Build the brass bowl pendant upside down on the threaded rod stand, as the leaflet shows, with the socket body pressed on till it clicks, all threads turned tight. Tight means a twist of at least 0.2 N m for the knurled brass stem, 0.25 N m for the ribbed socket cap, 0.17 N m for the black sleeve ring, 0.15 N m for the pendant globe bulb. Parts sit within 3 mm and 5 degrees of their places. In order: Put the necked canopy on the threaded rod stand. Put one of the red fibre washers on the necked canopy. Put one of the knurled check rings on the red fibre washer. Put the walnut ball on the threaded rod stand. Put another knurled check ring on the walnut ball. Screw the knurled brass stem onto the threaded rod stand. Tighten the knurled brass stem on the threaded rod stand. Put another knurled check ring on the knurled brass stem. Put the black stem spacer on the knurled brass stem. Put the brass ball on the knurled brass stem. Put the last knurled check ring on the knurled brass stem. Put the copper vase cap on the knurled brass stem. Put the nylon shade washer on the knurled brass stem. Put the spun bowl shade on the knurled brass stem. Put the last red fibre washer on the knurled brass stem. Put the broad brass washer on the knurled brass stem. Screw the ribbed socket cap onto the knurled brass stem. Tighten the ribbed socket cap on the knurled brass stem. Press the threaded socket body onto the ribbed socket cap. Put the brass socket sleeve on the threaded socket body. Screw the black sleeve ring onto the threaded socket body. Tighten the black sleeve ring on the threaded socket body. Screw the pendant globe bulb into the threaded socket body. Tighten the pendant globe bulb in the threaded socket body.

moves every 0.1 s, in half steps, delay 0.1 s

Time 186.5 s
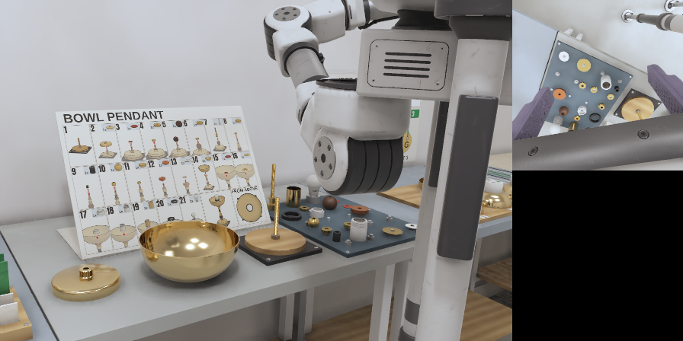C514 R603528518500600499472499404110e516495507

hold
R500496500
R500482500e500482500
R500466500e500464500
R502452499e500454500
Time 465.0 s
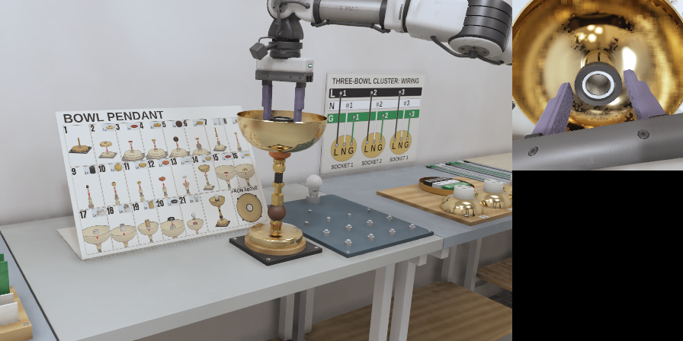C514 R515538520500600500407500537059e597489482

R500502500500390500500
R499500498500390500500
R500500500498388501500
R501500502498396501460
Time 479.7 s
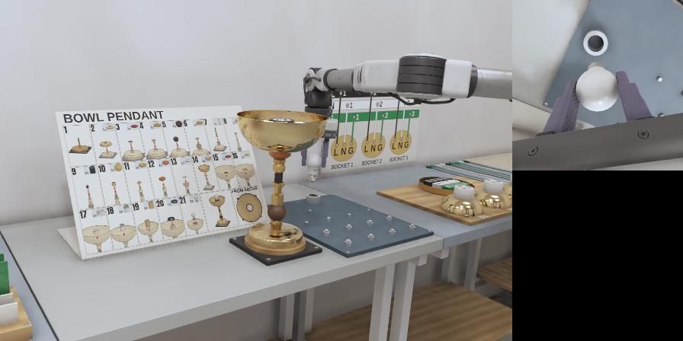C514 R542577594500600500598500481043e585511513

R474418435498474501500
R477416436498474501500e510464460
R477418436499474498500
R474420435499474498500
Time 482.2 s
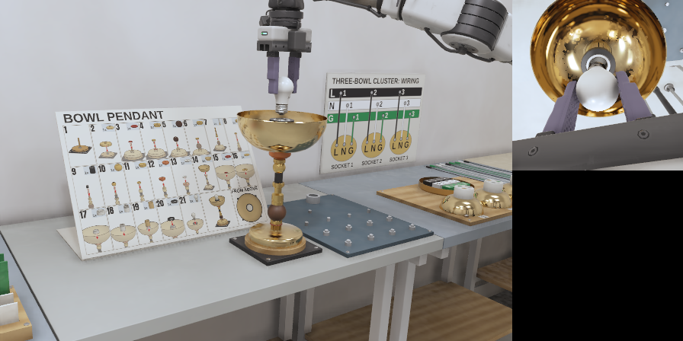C514 R515524520501600500575500566043e596487486

R500510500
R500510500
R500510500
R500510500
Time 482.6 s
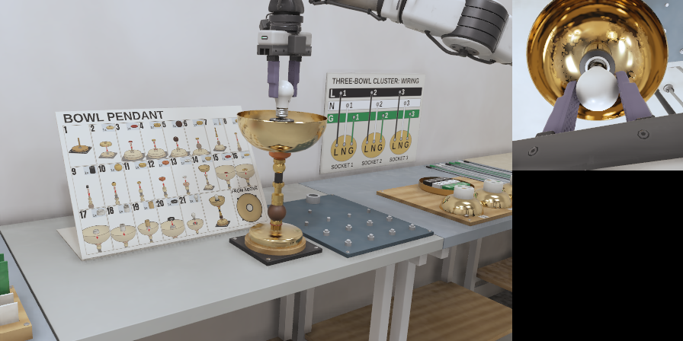C514 R515526520501600500575499566043e596489485

R500510500
R500510500
R500510500
R500510500
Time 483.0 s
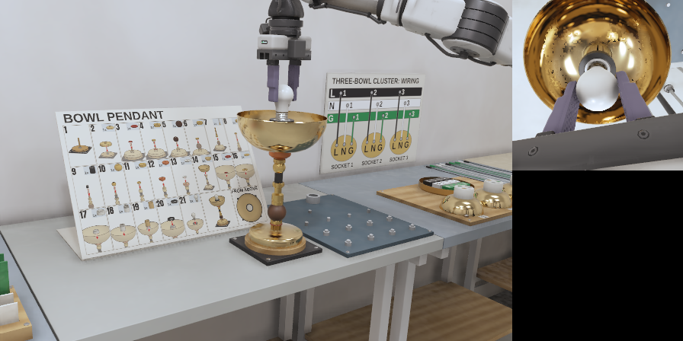C514 R515528520501600500575499566043e596489484

R500510500
R498512501501500502500
R498500501500500500500
hold
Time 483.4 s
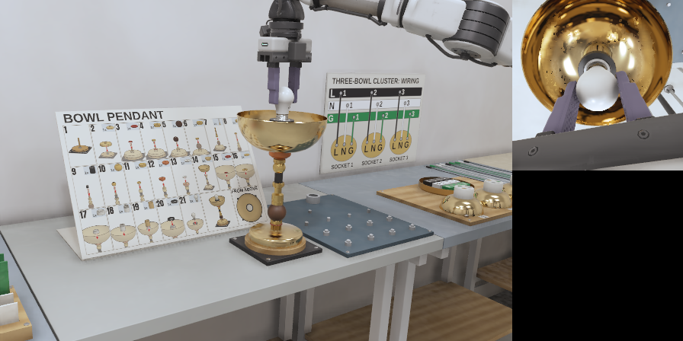C514 R515529520501600500575499566043e596490484

hold
hold
hold
hold
R500502500501540502500
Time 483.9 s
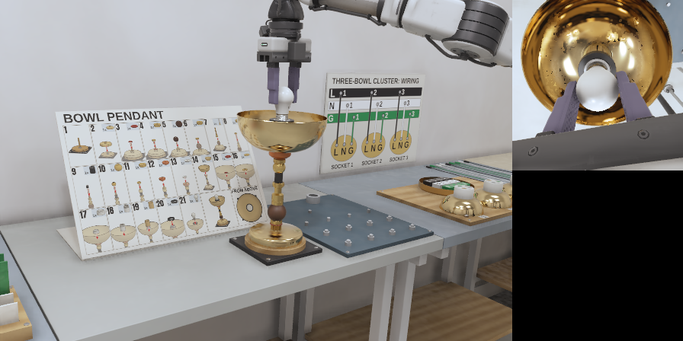C514 R515529520501600500575499566043e596490484

R500502500501582502500
R498502501502598499500
R498502501502598499500
R500500500501598502500
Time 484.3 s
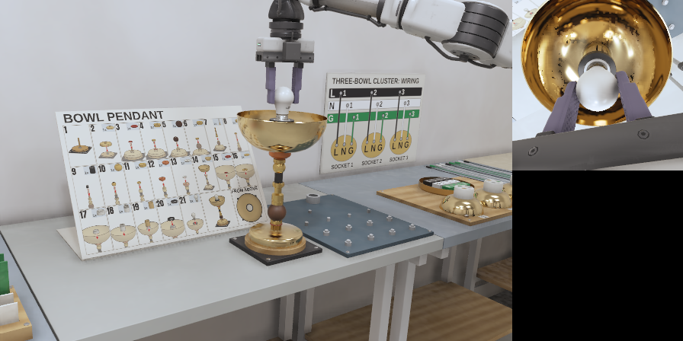C514 R515529520501600500599499515043e595491484

R500500500501598502500
R498500501502598499500
R498500501502598499500
R500500500501598502500
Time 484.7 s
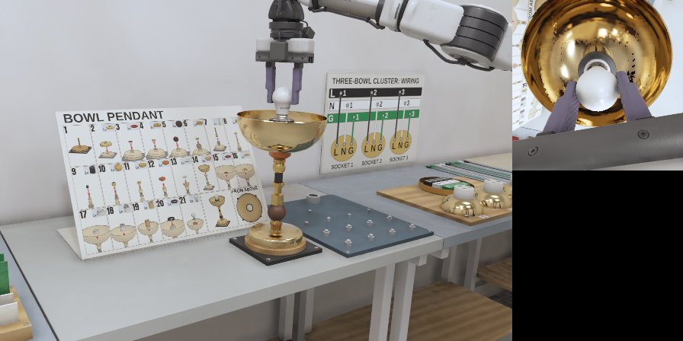C514 R515529520501600500588499453043e595492484

R500500500501598502500
R498500501502598499500
R498500501502598499500
R500500500503598501500
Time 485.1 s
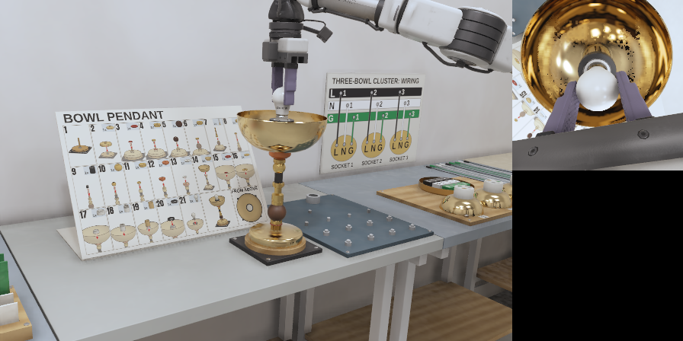C514 R515529520501600499525499403043e595493484

R500500500502592499510
R500500500502558499509
hold
hold
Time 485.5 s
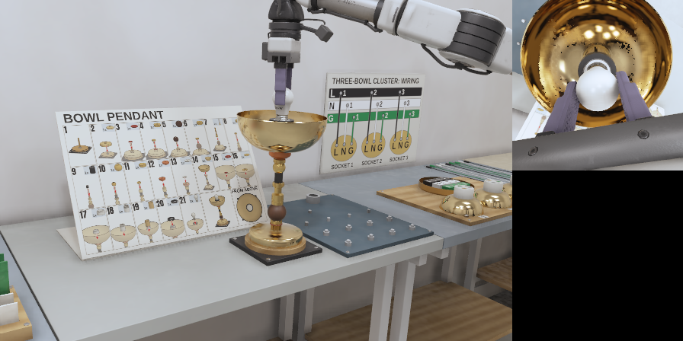C514 R515529520501600499472499404043e595494483

hold
hold
R500500500500492500500
R500500500500454500500
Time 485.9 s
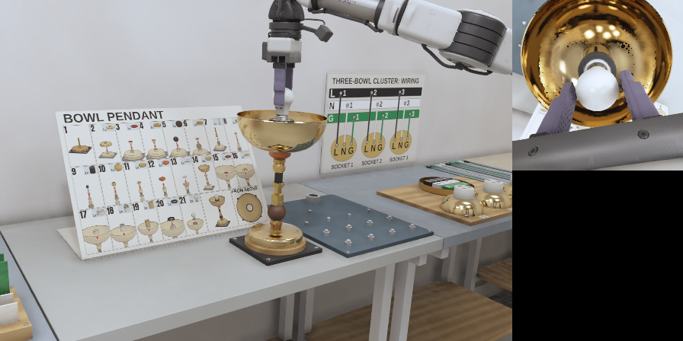C514 R515529520501600499472500404052e595494483

R500500500500414500500
R500500500500394500500
R500500500498388501500
R500500500498388501500
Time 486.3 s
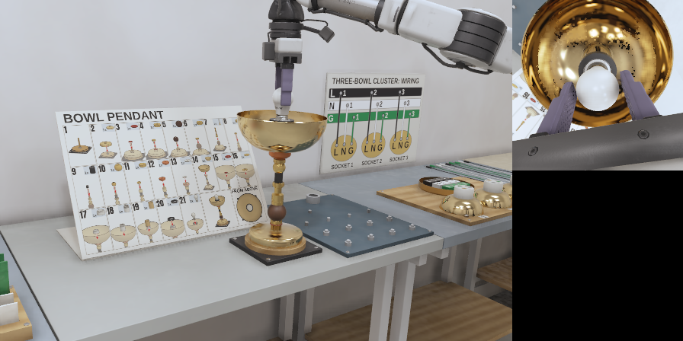C514 R515529520501600500525500403052e595493483

R500500500500390500500
R500500500500390500500
R500500500500388500500
R501500502500388500500
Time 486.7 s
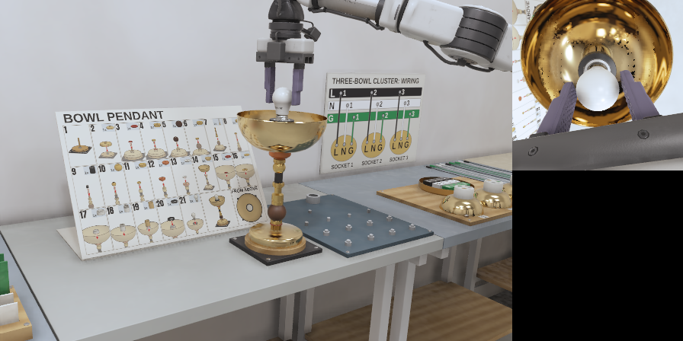C514 R515529520501600500589499454052e595492484

R500500500500390500500
R500500500498390501500
R500500500498390501500
R500500500500390500500
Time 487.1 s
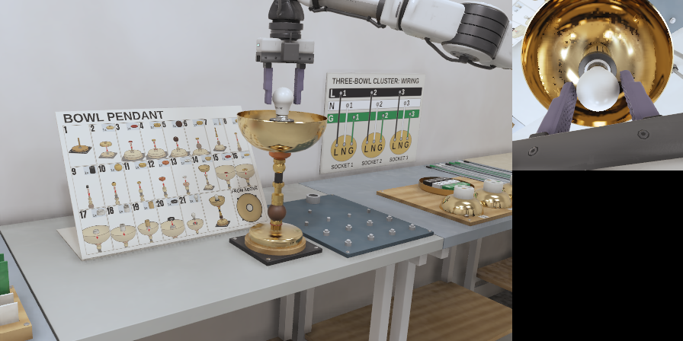C514 R515529520501600500594499535052e596491484

R500500500500388500500
R500502500498388501500
R501502502498390501500
R500500500500390500500
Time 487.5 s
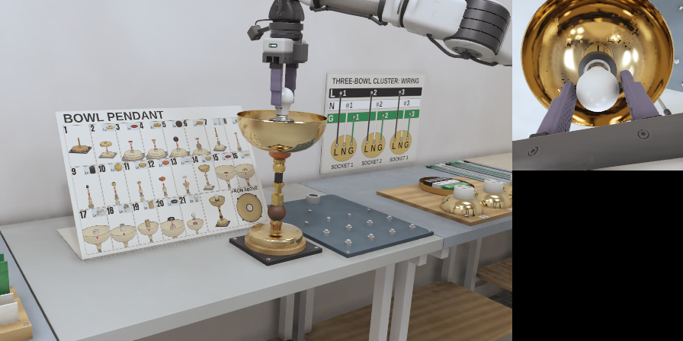C514 R515529520500600500537500593052e596489484

R500500500500390500500
R500500500498388501500
R500500500498388501500
R500500500500390500500
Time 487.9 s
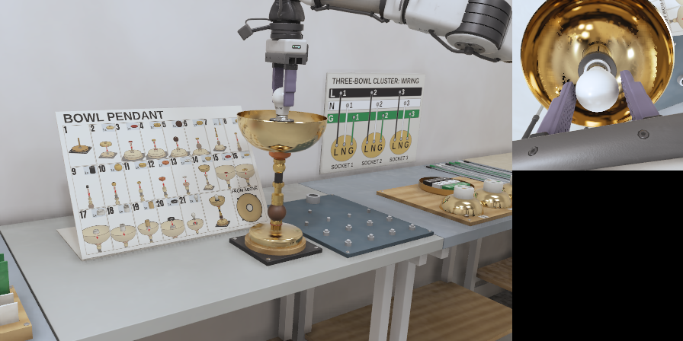C514 R515529520500600500456500590052e597487484

R500500500500390500500
R500500500498390501500
R501500502498390501500
R500500500500388500500
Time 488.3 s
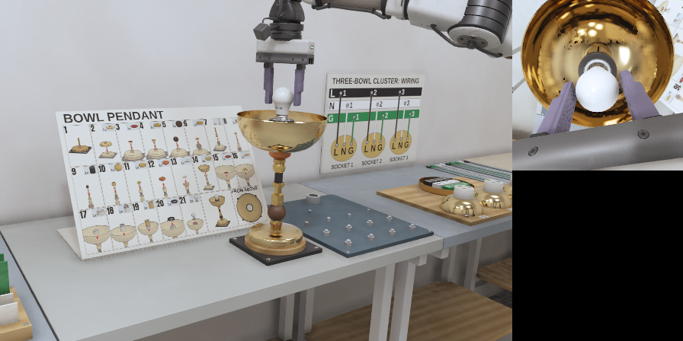C514 R515529520500600499402500519052e598484485

R500500500500388500500
R500500500497390499500e496502506
R500500500497398499460
R500500500500434500460
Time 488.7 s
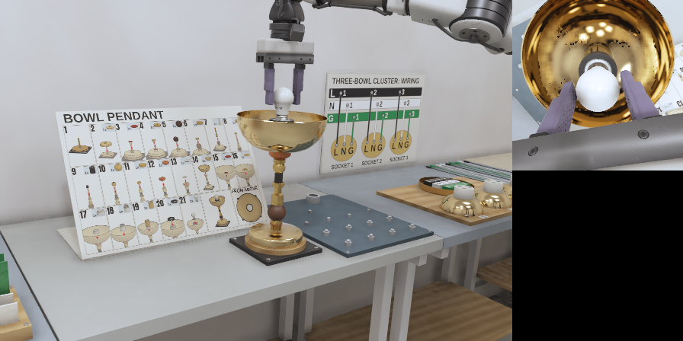C514 R515529520500600499414500448052e598483486

R500500500500474500460
hold
R500500500500500500460
R501500502500500500490
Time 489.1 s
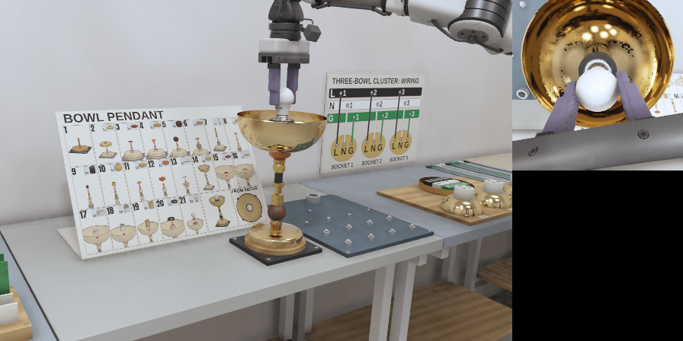C514 R515529520501600499434500425043e598483486

R501500502500500500490
R501500502500500500490
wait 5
R500500500502546499500
R500500500502592499500
R501500502503610501500
